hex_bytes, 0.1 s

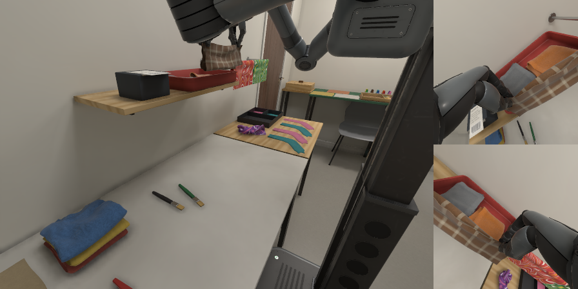R 85 -31 976, 1 100 1, -87 0 50, 0, tips 17 34 123, 24 50 125, 6 50 126, -13 48 121. L -41 -29 777, 0 100 -1, 83 0 -55, 0, tips 16 -36 124, 24 -50 125, 6 -49 125, -13 -47 121. Base. Camera 1317, 1 43 90, 100 -2 0

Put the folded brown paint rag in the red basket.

7FC872813800800800FFF8008008008008008008008008008008008007F778F80E800800800FFF800800800800800800800800800800800800800800800
